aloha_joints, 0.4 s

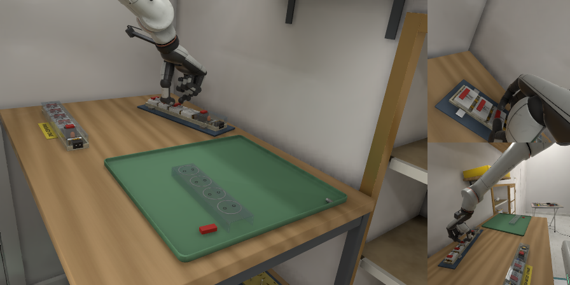R joints -15 25 97 -4 28 -14, 698 197 36, -7 -3 -100, 95 32 -8, 10, tips 23 44 155, 25 87 157, 9 64 89, -15 61 79, -31 60 72. Torso joints 404. Camera 207 -762 365, 51 77 -38, 85 -53 8
[-0.260, 0.443, 1.700, -0.066, 0.495, -0.239, 0.08, 0.023, 0.044, 0.155, 0.025, 0.087, 0.157, 0.009, 0.064, 0.089, -0.015, 0.061, 0.079, -0.031, 0.060, 0.072, 0.404]

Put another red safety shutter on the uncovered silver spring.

[-0.235, 0.414, 1.785, 0.198, 0.348, -0.411, 0.00, 0.024, 0.050, 0.153, 0.026, 0.081, 0.154, 0.009, 0.064, 0.089, -0.014, 0.061, 0.079, -0.030, 0.059, 0.073, 0.404]
